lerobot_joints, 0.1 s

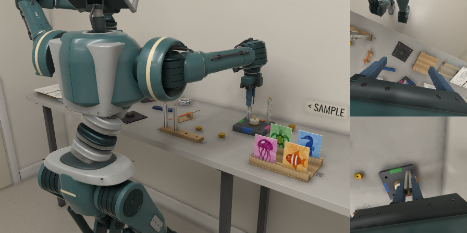R joints 93 32 -107 54 -79 80 -62, 606 -290 101, 1 -1 -100, 99 -12 1, 15. L joints -24 130 38 118 126 -80 46, 366 256 285, 0 0 -100, 0 100 0, 110. Torso joints 373. Base. Camera -747 -707 562, 81 47 -35, 50 -87 -1
{"right_j1.pos": 93.4, "right_j2.pos": 31.8, "right_j3.pos": -106.9, "right_j4.pos": 54.3, "right_j5.pos": -79.4, "right_j6.pos": 79.5, "right_j7.pos": -62.3, "right_grip.pos": 14, "left_j1.pos": -23.5, "left_j2.pos": 130.4, "left_j3.pos": 37.8, "left_j4.pos": 117.8, "left_j5.pos": 125.9, "left_j6.pos": -79.7, "left_j7.pos": 46.0, "left_grip.pos": 100, "t1.pos": 373.5, "forward.pos": 0.0, "left.pos": 0.0, "turn_left.pos": 0.0}

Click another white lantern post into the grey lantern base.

{"right_j1.pos": 91.6, "right_j2.pos": 31.3, "right_j3.pos": -107.0, "right_j4.pos": 53.1, "right_j5.pos": -79.6, "right_j6.pos": 78.0, "right_j7.pos": -62.9, "right_grip.pos": 7, "left_j1.pos": -24.0, "left_j2.pos": 130.9, "left_j3.pos": 37.9, "left_j4.pos": 117.2, "left_j5.pos": 126.1, "left_j6.pos": -79.6, "left_j7.pos": 45.8, "left_grip.pos": 100, "t1.pos": 372.7, "forward.pos": 0.0, "left.pos": 0.0, "turn_left.pos": 0.0}
